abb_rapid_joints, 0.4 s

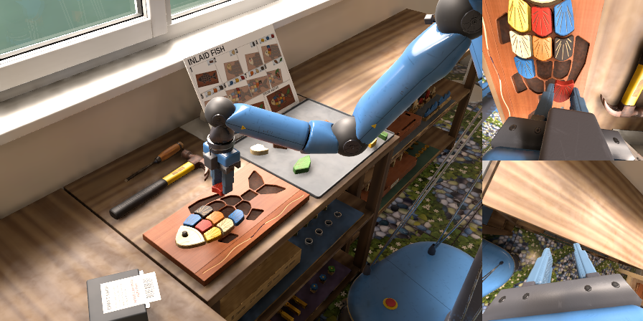R joints 12 -3 140 0 -108 120, 442 -292 200, 47 -10 -87, 64 -65 42, 42. L joints 52 25 81 0 -107 45, 392 607 70, 0 -1 -100, 99 12 0, 33. Torso joints 609. Base. Camera -441 1143 876, 66 -47 -59, -58 -82 1
T_ROB_R: MoveAbsJ [12.2,-2.9,139.9,0.4,-108.0,120.1], vmax, fine, tool0;
T_ROB_R: g_MoveTo 41.7;
T_ROB_L: MoveAbsJ [51.6,25.2,81.1,0.3,-106.8,45.1], vmax, fine, tool0;
T_ROB_L: g_MoveTo 33.2;
Set_torso [608.7];
Set_base [0.0,0.0,0.0];

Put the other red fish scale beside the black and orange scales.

T_ROB_L: MoveAbsJ [54.6,27.1,75.2,0.3,-102.5,43.8], vmax, fine, tool0;
T_ROB_L: g_MoveTo 27.5;
Set_base [0.0,-0.1,0.0];
